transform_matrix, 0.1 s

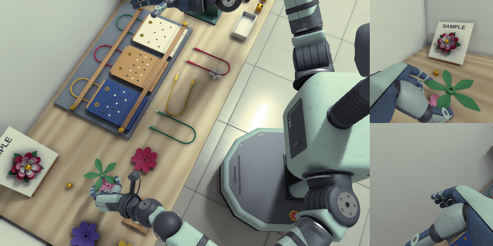R 549 -213 361, 79 61 9, 60 -73 -32, 81, tips 13 -10 103, 18 89 104, 3 90 105, -11 90 102. L 671 162 54, 32 -66 -68, -90 -43 -1, 38, tips 13 -4 104, 13 -72 105, 6 -38 54, -8 -35 49. Base. Camera 434 296 945, 1 -35 -94, -100 -3 0
right matrix: 0.125 0.600 0.790 0.549 -0.309 -0.734 0.606 -0.213 0.943 -0.320 0.094 0.361; gripper: 0.081; thumb: 0.013 -0.010 0.103; index: 0.018 0.089 0.104; middle: 0.003 0.090 0.105; ring: -0.011 0.090 0.102
left matrix: 0.280 -0.905 0.321 0.671 -0.616 -0.426 -0.663 0.162 0.736 -0.012 -0.676 0.054; gripper: 0.038; thumb: 0.013 -0.004 0.104; index: 0.013 -0.072 0.105; middle: 0.006 -0.038 0.054; ring: -0.008 -0.035 0.049
base: 0.000 0.000 0.000

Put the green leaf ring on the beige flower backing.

right matrix: 0.127 0.599 0.791 0.549 -0.307 -0.734 0.605 -0.213 0.943 -0.320 0.091 0.361
left matrix: 0.279 -0.901 0.332 0.639 -0.605 -0.434 -0.668 0.201 0.746 -0.015 -0.666 0.061; gripper: 0.023; thumb: 0.013 -0.012 0.104; index: 0.014 -0.063 0.105
